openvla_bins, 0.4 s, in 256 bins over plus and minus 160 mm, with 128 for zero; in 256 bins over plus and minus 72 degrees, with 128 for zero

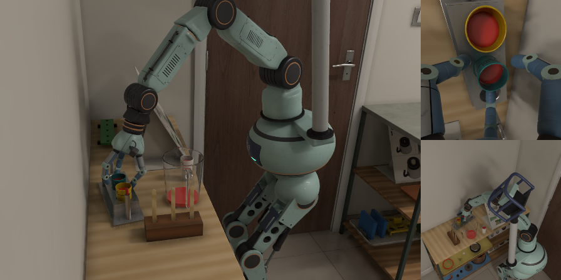R -269 116 1242, -29 94 19, -94 -31 12, 66, tips 0 -41 146, 35 20 146, -36 21 147. Base. Camera 697, 3 -91 -41

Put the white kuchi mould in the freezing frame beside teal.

128 125 127 128 128 128 119 128 128 128 128 128 128 128 128 128 128 128 128
